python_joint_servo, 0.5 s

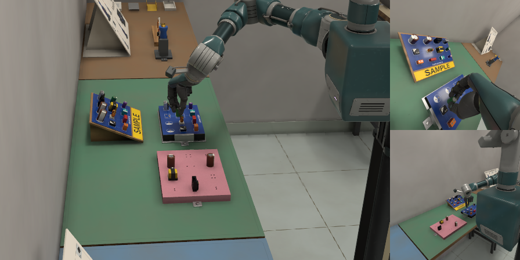R joints 93 54 -108 117 -127 96 -56, 504 -249 98, 1 0 -100, 51 -86 0, 8, tips 15 34 124, 24 56 125, 6 57 125, -11 42 56, -22 42 51. Torso joints 667. Base. Camera 576 1558 954, -6 -89 -46, -100 6 3
arm.servo_j([1.627, 0.950, -1.878, 2.038, -2.209, 1.681, -0.975])
arm.gripper.move(0.008)
arm.move_thumb(0.015, 0.034, 0.124)
arm.move_index(0.024, 0.056, 0.125)
arm.move_middle(0.006, 0.057, 0.125)
arm.move_ring(-0.011, 0.042, 0.056)
arm.move_little(-0.022, 0.042, 0.051)
torso.move(0.667)
base.move(0.000, 0.000, 0.000)

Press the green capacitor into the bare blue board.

arm.servo_j([1.599, 1.123, -1.875, 1.858, -2.169, 1.692, -0.920])
arm.gripper.move(0.000)
arm.move_thumb(0.017, 0.047, 0.120)
arm.move_index(0.022, 0.049, 0.123)
arm.move_middle(0.006, 0.051, 0.122)
arm.move_ring(-0.011, 0.043, 0.056)
torso.move(0.672)
